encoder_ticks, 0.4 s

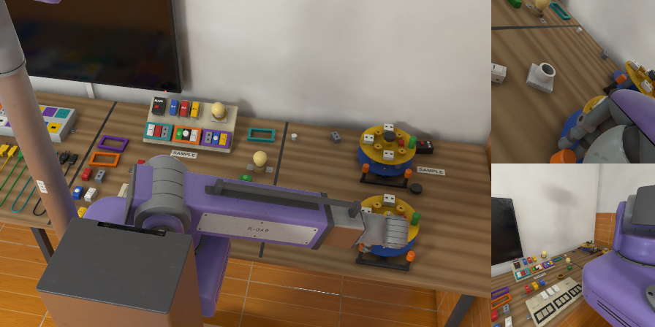R joints 74 72 63 38 -75 -101, 293 -454 90, 0 -1 -100, 96 26 0, 13, tips 15 31 122, 24 59 122, 6 59 123, -8 28 64, -17 31 57. Torso joints 702. Base. Camera -623 -305 1312, 68 13 -72, 19 -98 0
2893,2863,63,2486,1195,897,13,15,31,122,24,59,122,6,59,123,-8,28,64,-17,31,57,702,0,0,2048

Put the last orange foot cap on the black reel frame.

2893,2850,66,2488,1207,887,0,16,39,120,24,55,121,6,54,121,-8,29,63,-17,31,58,702,0,0,2048
